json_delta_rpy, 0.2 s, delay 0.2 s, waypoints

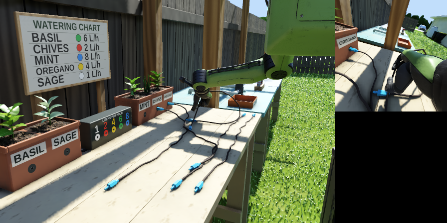R 375 -610 55, 29 -24 -93, -29 -95 15, 14, tips 17 27 107, 17 67 108, 6 44 74, -10 40 66. Base. Camera 157 574 370, 28 -92 -26, -96 -29 0

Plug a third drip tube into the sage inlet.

{"arm": {"position": {"x": 8.2, "y": 23.1, "z": -24.4}, "rotation": {"roll": 3.1, "pitch": -2.1, "yaw": 2.5}, "grip": 0.16, "thumb": {"thumb_x": 0.0, "thumb_y": -1.6, "thumb_z": -0.7}, "index": {"index_x": -0.1, "index_y": 1.2, "index_z": -0.2}, "middle": {"middle_x": -0.1, "middle_y": 0.0, "middle_z": 0.4}, "ring": {"ring_x": 0.0, "ring_y": 0.0, "ring_z": 0.3}}, "base": {"forward": 0.7, "left": 0.0, "turn_left": 0.0}}
